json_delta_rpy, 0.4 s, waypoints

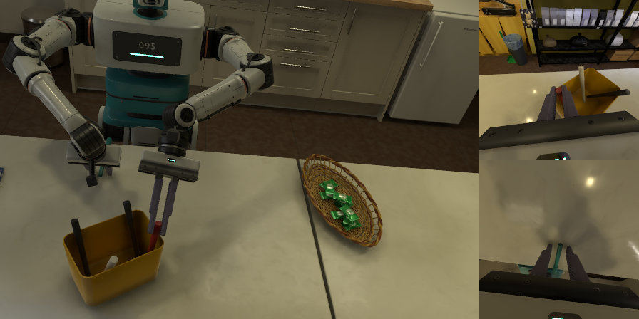R 436 -97 917, -53 0 -85, 0 -100 0, 36. L 767 81 1059, 77 -11 -63, -1 -99 16, 15. Camera 1456 103 1855, -76 14 -64, 6 99 15

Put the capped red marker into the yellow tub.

{"right": {"position": {"x": 0.0, "y": 0.0, "z": -2.0}, "rotation": {"roll": 0.0, "pitch": 0.0, "yaw": -0.1}, "grip": 0.00}, "left": {"position": {"x": 0.8, "y": -0.3, "z": -3.7}, "grip": 0.04}}
